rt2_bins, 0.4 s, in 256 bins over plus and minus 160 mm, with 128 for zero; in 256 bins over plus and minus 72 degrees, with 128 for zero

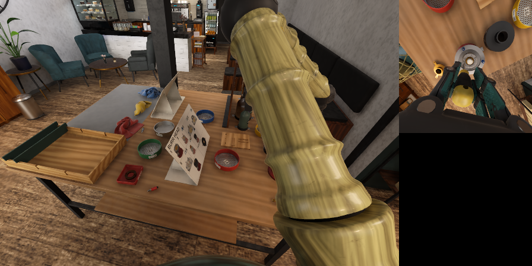R 571 -638 288, 1 0 -100, 29 -96 0, 31. Base. Head -16 40. Camera 132 -23 817, 74 -21 -64, -27 -96 0

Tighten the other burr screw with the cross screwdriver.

0 128 127 128 128 129 120 255 128 128 128 128 128
